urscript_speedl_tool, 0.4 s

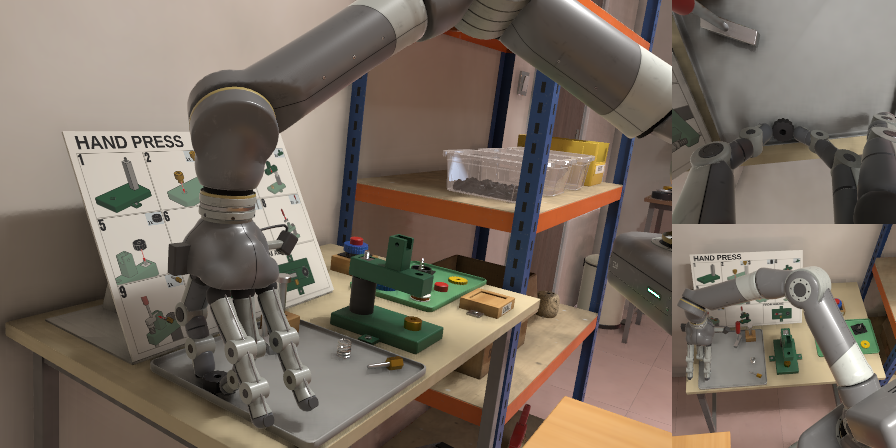R -104 315 640, 0 100 0, 70 0 -72, 27, tips 0 -28 175, 30 117 164, 0 23 177, -30 120 161. Camera 343, 2 21 98, 100 -9 0

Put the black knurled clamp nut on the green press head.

speedl(in_tool([0.000, 0.000, -0.010, 0.00, 0.00, 0.00]), a=5)
rq_move(236)
set_thumb([0.000, 0.004, -0.003])
set_index([0.000, -0.019, 0.013])
set_middle([0.000, -0.004, -0.001])
set_ring([0.000, -0.024, 0.015])
